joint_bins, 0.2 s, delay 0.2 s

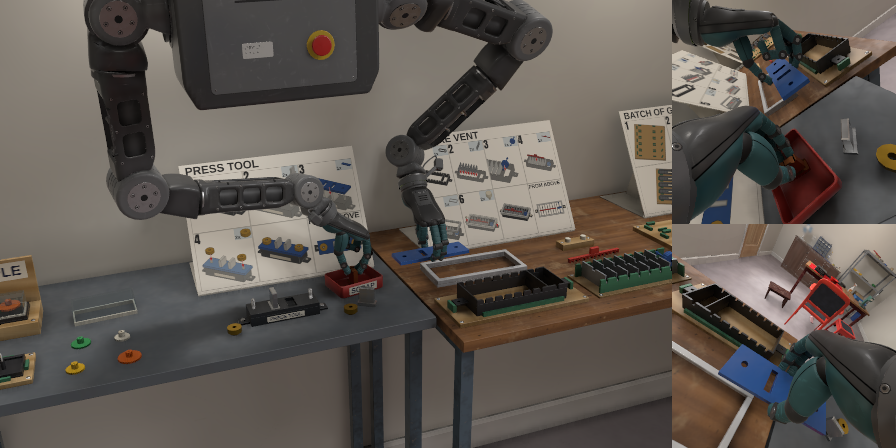R joints 41 74 -110 121 69 -65 -128, 84 -343 94, 1 -1 -100, -100 0 -1, 47, tips 15 16 124, 24 77 125, 6 78 125, -10 44 56. L joints 9 7 -80 87 19 -46 -15, 155 -185 47, 0 0 -100, -1 100 0, 11, tips 15 -33 124, 24 -59 125, 6 -59 125, -10 -43 56. Torso joints 567. Base. Camera -1248 274 737, 89 -27 -37, -30 -95 -4

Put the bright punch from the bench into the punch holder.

128 128 128 128 128 128 128 84 128 128 128 128 128 128 128 128 128 128 128 128 112 130 132 140 95 123 158 66 128 128 128 128 128 128 128 128 128 128 128 130 128 128 128 128
